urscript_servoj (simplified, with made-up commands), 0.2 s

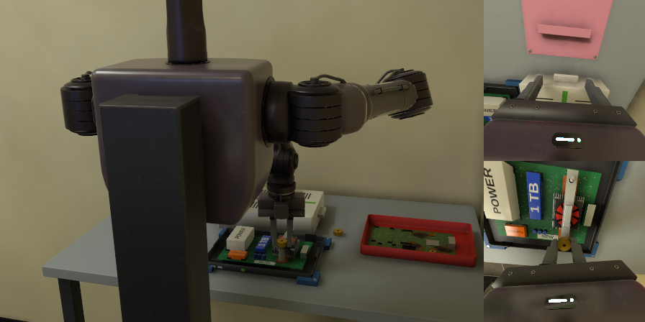R joints 89 35 -111 124 -73 -12 167, 329 -109 915, 0 0 -100, 19 -98 0, 25. L joints 90 12 -114 49 -71 15 40, 620 144 923, 0 0 -100, 100 -1 0, 85. Torso joints 794. Base. Camera -855 -374 1503, 91 28 -30, 28 -96 -3
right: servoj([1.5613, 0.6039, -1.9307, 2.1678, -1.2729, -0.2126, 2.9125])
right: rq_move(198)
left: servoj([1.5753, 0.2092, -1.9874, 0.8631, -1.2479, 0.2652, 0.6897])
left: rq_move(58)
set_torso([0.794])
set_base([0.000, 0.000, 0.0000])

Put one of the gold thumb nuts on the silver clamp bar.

right: servoj([1.5584, 0.6028, -1.9324, 2.1632, -1.2696, -0.2140, 2.9087])
right: rq_move(163)
left: servoj([1.5753, 0.2083, -1.9878, 0.8608, -1.2482, 0.2664, 0.6887])
set_base([0.000, 0.000, 0.0001])
